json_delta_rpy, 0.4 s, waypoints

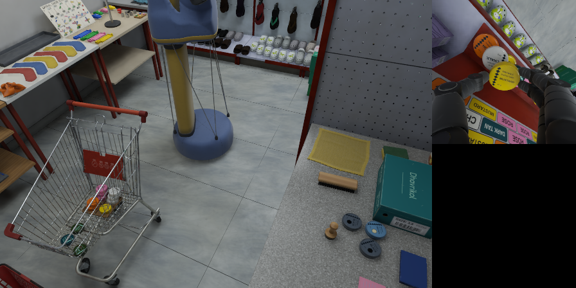R 1005 -573 1204, 16 4 -99, -28 96 -1, 59, tips 0 -42 176, 15 39 178, -15 41 178. Base. Camera 216 -2043 1893, -4 72 -69, 100 1 -5

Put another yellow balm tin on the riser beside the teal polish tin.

{"arm": {"position": {"x": 1.8, "y": 3.0, "z": -10.0}, "rotation": {"roll": -0.1, "pitch": -0.1, "yaw": 0.0}, "grip": 0.29, "thumb": {"thumb_x": 0.0, "thumb_y": 12.3, "thumb_z": -2.2}, "index": {"index_x": 0.0, "index_y": -9.3, "index_z": -1.9}, "middle": {"middle_x": 0.0, "middle_y": -10.5, "middle_z": -1.9}}, "base": {"forward": 0.1, "left": 0.1, "turn_left": 0.0}}
